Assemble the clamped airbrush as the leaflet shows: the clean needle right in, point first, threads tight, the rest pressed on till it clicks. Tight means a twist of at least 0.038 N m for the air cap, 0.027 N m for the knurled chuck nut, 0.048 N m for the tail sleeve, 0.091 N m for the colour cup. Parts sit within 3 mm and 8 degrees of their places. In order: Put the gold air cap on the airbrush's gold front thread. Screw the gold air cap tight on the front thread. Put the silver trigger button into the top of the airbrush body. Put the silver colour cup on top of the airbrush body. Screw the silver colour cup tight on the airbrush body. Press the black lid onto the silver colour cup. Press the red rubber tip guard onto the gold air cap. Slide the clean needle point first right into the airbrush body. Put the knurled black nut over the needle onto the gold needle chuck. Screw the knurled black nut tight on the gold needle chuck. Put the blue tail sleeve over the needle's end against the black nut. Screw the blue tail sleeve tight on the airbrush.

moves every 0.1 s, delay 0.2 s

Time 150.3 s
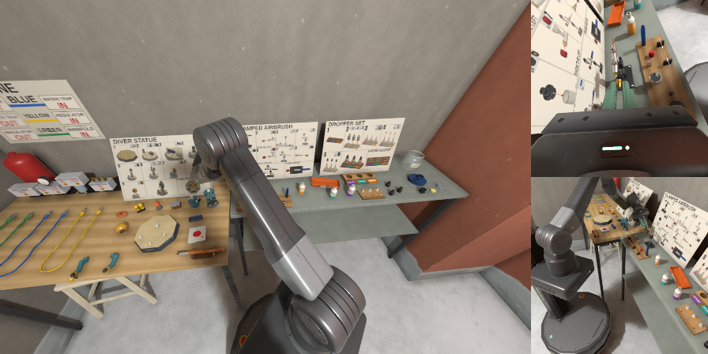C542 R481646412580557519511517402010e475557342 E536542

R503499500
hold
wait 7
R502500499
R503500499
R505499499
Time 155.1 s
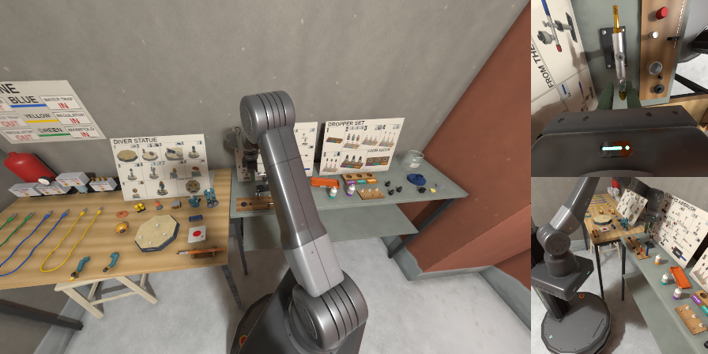C542 R484655414501600491512491401021e501542347 E536542

R502502487
R502492488
R501483494
R501479496
R501478496
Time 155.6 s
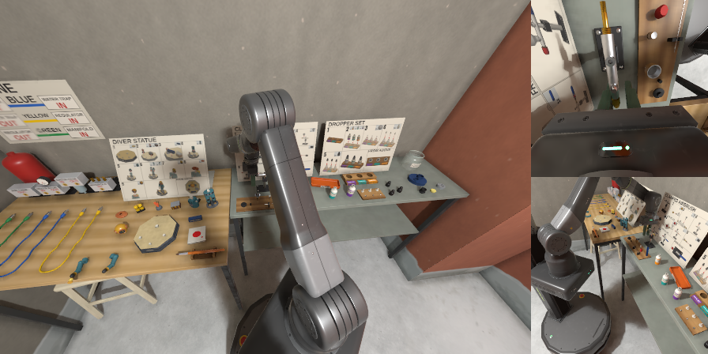C542 R485655410501600492512491401019e502539343 E536542

R501479496
R500480498500500500507
R499488505
R499497512499500499500
R499508510
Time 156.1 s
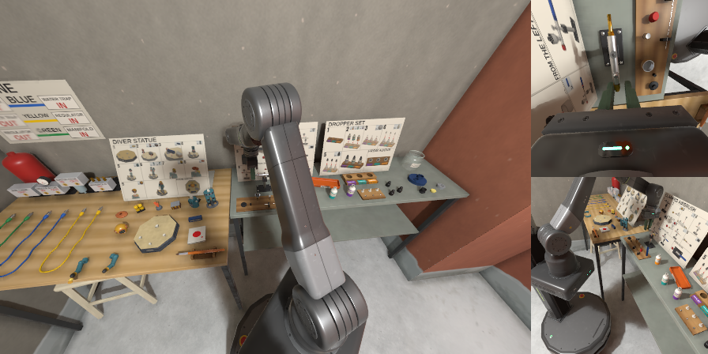C542 R484645412501600492513492401017e504536341 E536542

R500516504
R500520503
R500520502
R500519503501500501507
R501518501
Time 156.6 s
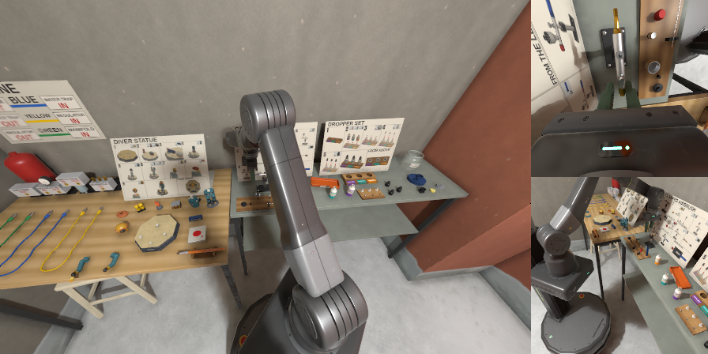C542 R484653414502600491512491401020e502541346 E536542

R502512494
R502502487
R502492488
R501483495
R501479497
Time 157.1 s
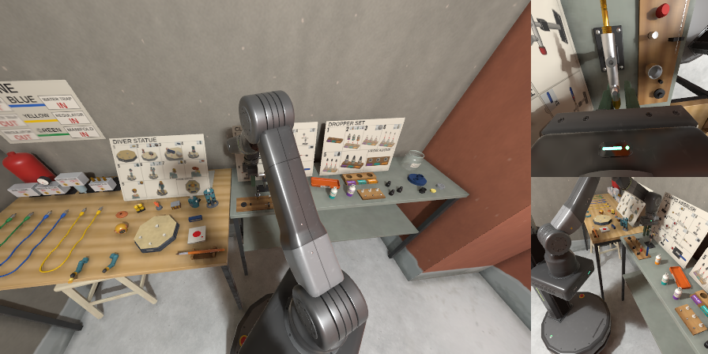C542 R485657410501600491512491401020e502540344 E536542

R501477497
R501475497
R500477498
R500482501
R500492504500500499481
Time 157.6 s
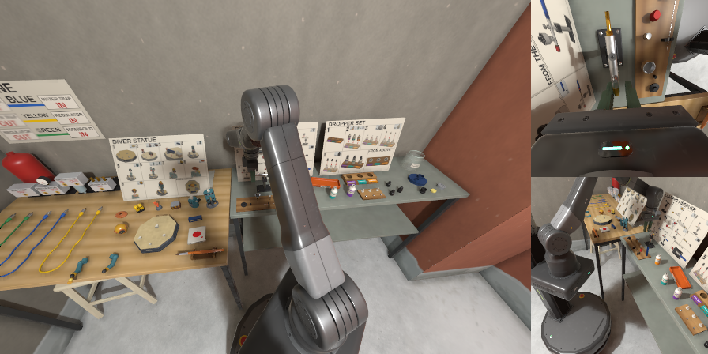C542 R485648411501600491513491401019e504537341 E536542

hold
hold
R500500500
hold
R500500499
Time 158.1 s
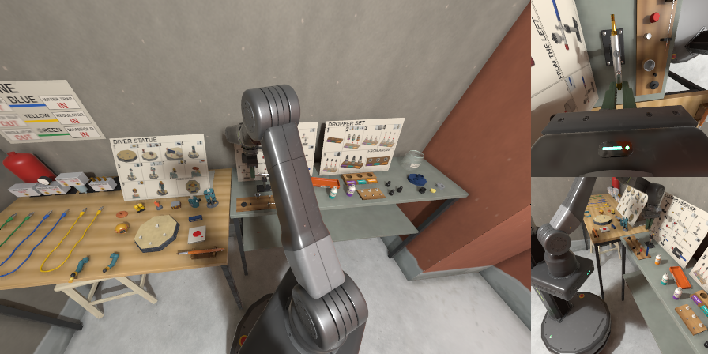C542 R484646413501600491513491401010e503537342 E536542

R500500499501500500500
R500500499504500501500
R500500500507500501500
R500500500513500501500
R500500500518500502500
R500500501520500503500
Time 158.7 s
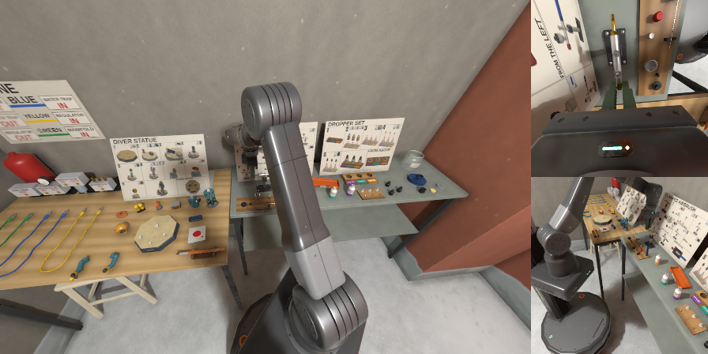C542 R484646413500600503512503401010e504534338 E536542

R500499501519500502500
R501499500514500501500
R500499500509500501500
R500499499505500501500
hold
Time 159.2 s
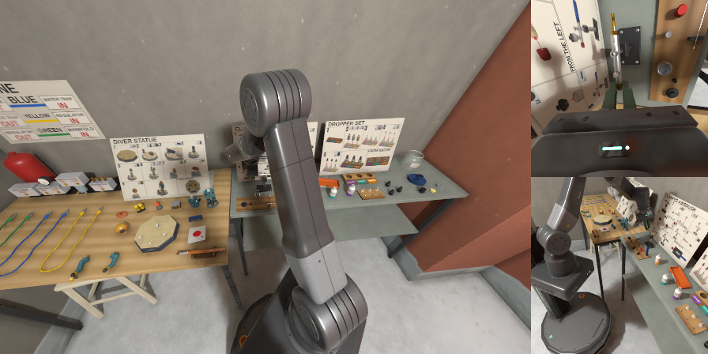C542 R484646414497595532512533406010e505528330 E536542

hold
R501499499500500500515
R501499499500500500507
hold
hold
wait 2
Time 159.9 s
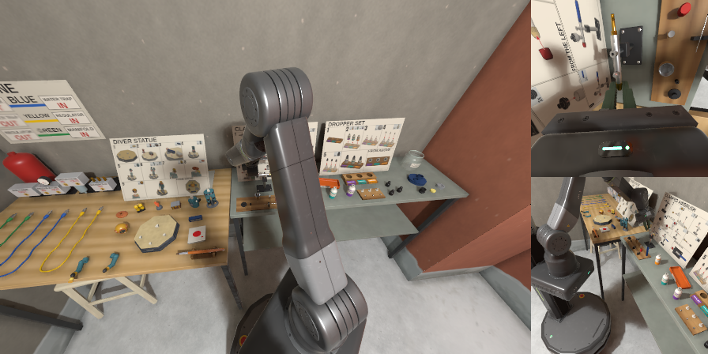C542 R484646413496594534512534407024e506527329 E536542

hold
hold
R500496498
R501492497
R504488493498500500500
R509486489496500500503
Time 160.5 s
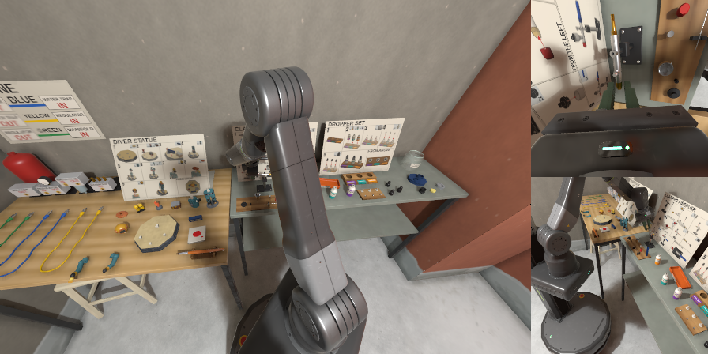C542 R484644413496594534512534407017e506526328 E536542

R516485486493500500500
R521487482490500499500
R524497480489500499500
R526509480488500499496
R524523482488500499500
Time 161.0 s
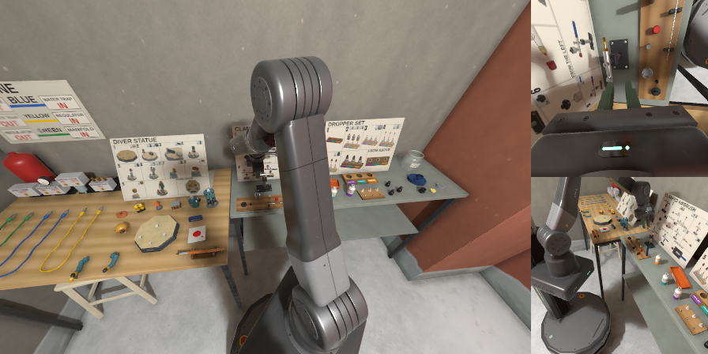C542 R493639405497598520512520403020e512522324 E536542

R521532484489500499500
R517532486491500499506
R514527489494500499500
R509519493496500499500
R506512495
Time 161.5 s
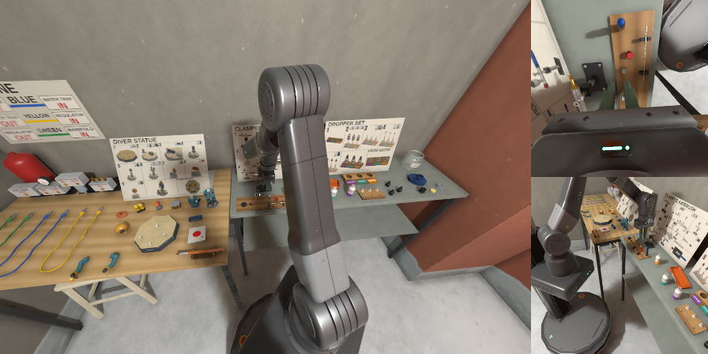C542 R504654397499600502513502401016e513527333 E536542

R503505497499500500500
hold
hold
hold
hold
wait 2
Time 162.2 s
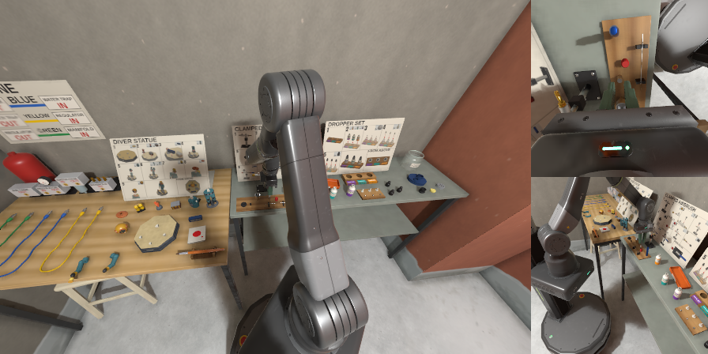C542 R505657396500600500512500401016e513529336 E536542

hold
R500502499
R500505499
R500509499
R500512499
R500512499
R501511499
R501507499501500500500
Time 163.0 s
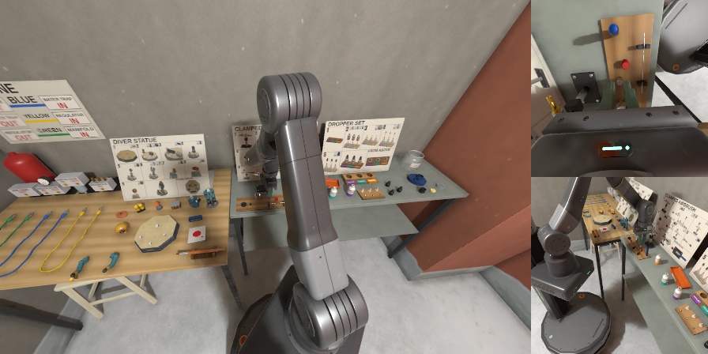C542 R505662396500600500512500401016e511532339 E536542

R500504499
R500501499
hold
R501499499500500500484
hold
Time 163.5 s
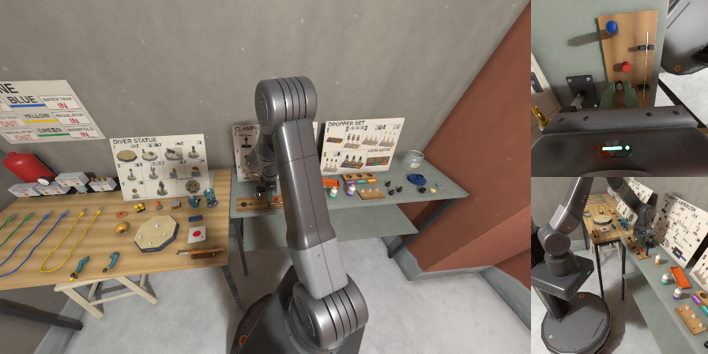C542 R505665396500600500512500401016e511533340 E536542

hold
hold
hold
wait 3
R500495500
R500490500
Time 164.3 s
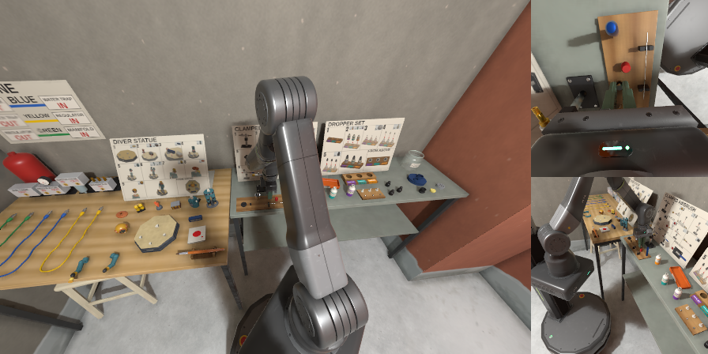C542 R505665396500600500512500401010e511533340 E536542

R499481502
R498473505
R496464511
R495459517
R492460524
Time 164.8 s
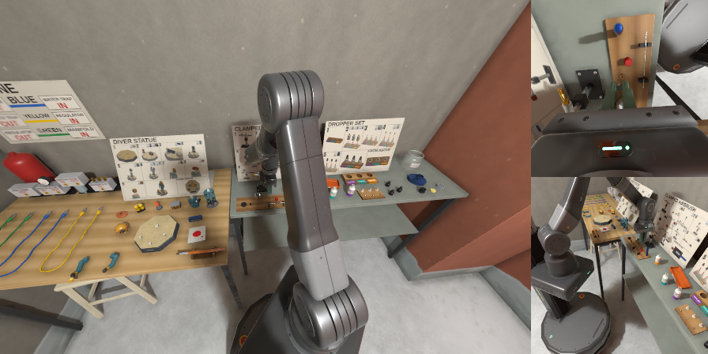C542 R504653399500600500512500401010e513528335 E536542

R491465529
R491476527
R493486521
R496494513
R498499506
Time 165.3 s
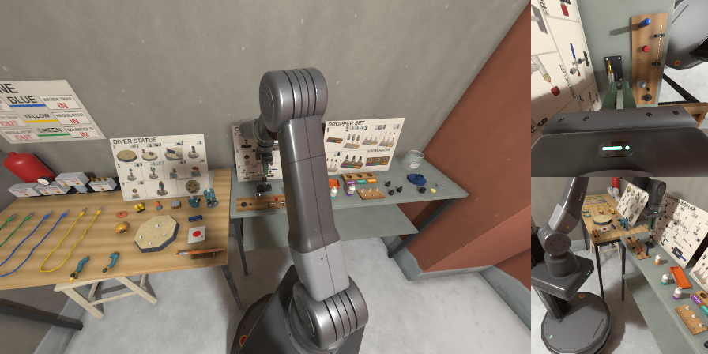C542 R499637413500600500512500401010e513529336 E536542

hold
hold
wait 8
R501500499
hold
R501501499
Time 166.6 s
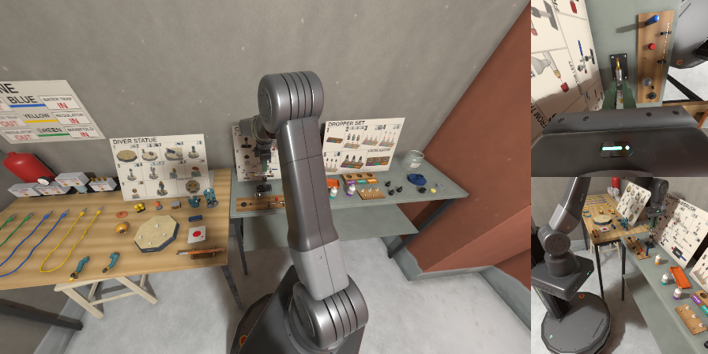C542 R499637415500600500512500401010e512530337 E536542

R501503499500500499500
R500504499
R500505499
R501505499
R501504499
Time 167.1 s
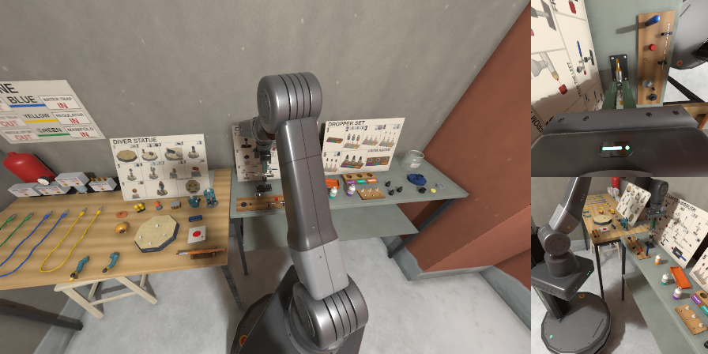C542 R499639415501600500512500401010e512531338 E536542

R501503499
hold
hold
R501501499
R501498499
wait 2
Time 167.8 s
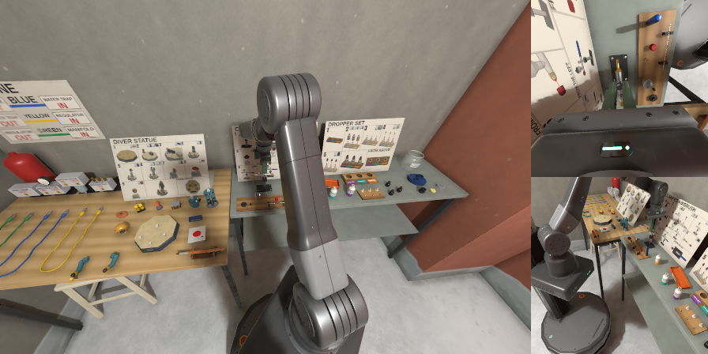C542 R499640415501600500512500401010e512531338 E536542

hold
R501498499500500500515
R501498499500500500506
hold
hold
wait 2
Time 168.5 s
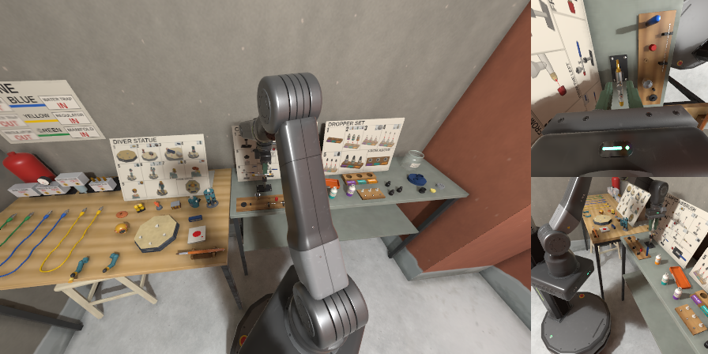C542 R499639415500600500512500401016e512531338 E536542

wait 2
R500495499
R500491499
R500487496
R499486493500500500519
R498488485
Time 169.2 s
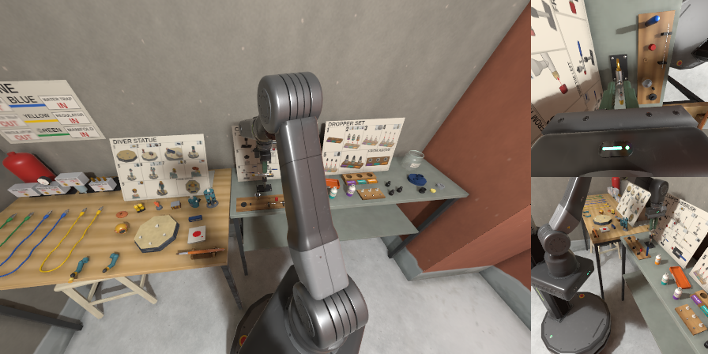C542 R499637414501600500512500401016e512529336 E536542

R496494476
R493504469
R491515467
R489526472
R489533478
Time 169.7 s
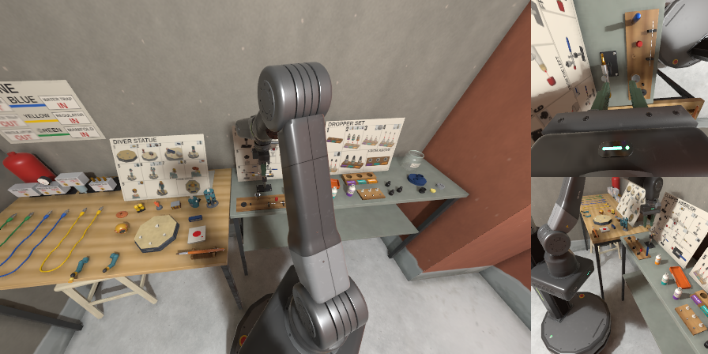C542 R496635403501600500513500401035e512524328 E536542

R490534486
R492531492501500501500
R495523496
R497513498
R499505498
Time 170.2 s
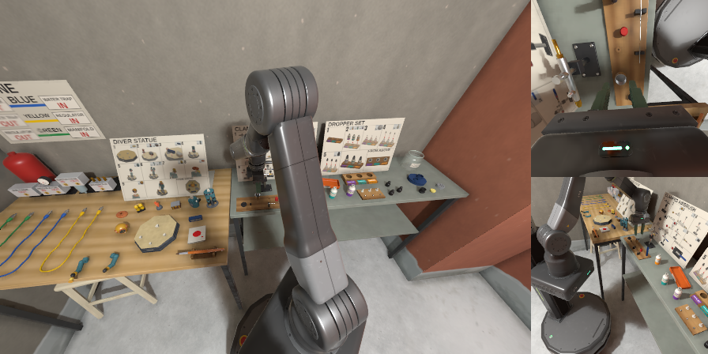C542 R491653395500600501512501401035e507528331 E536542

hold
hold
hold
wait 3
R501502499
R501505499499500500500
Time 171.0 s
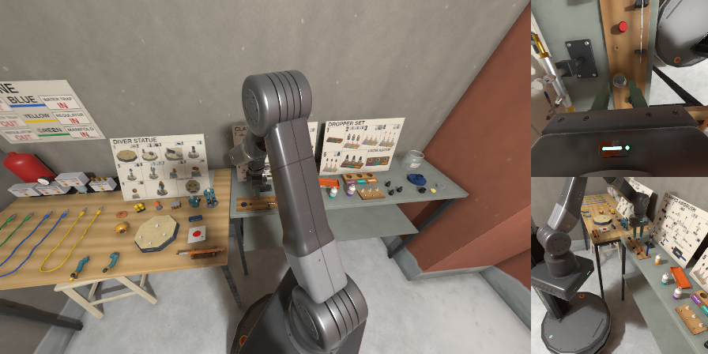C542 R491655394500600501512501401035e506529332 E536542

R501509500
R501512500
R501512499
R500510499
R500507499
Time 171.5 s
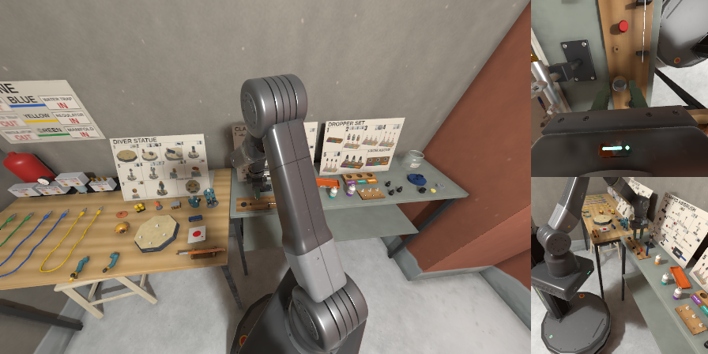C542 R491660394500600500512500401035e504532335 E536542

R500504499
hold
hold
R501499499500500500492
hold
hold
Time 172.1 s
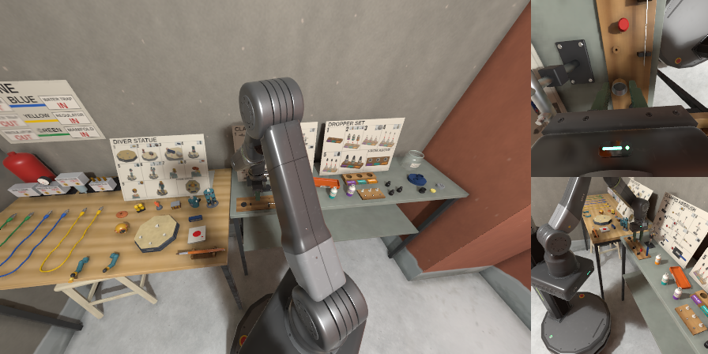C542 R491662394500600500512500401035e504533336 E536542

R500500500500500500492
R500500500500500500492
hold
R501500499500500500492
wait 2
R501496499
R501492499
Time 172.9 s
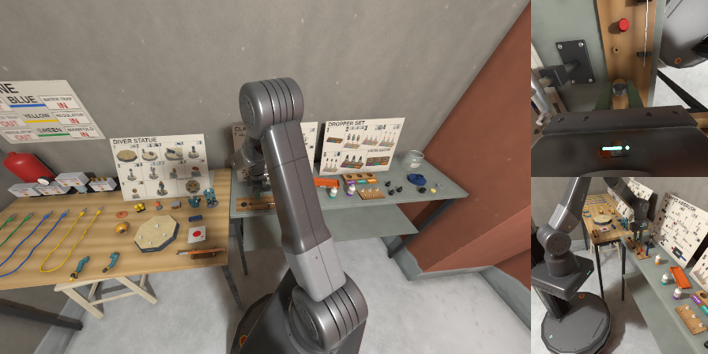C542 R491662394500600500512500401026e504533337 E536542

R500485500
R500479502
R501471506
R501467511
R501464518
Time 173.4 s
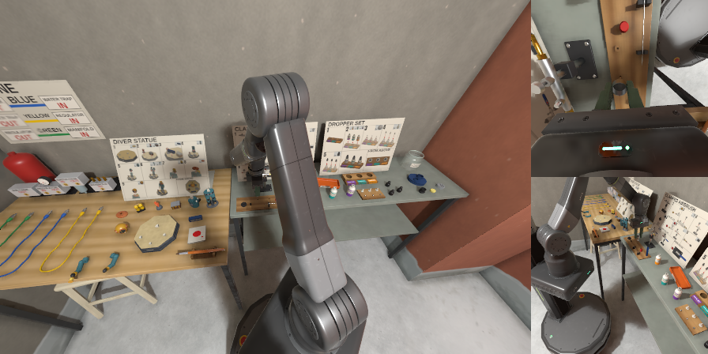C542 R491653396500600500512500401026e506529332 E536542

R502464523
R502468526
R502475527
R502484523
R501492517
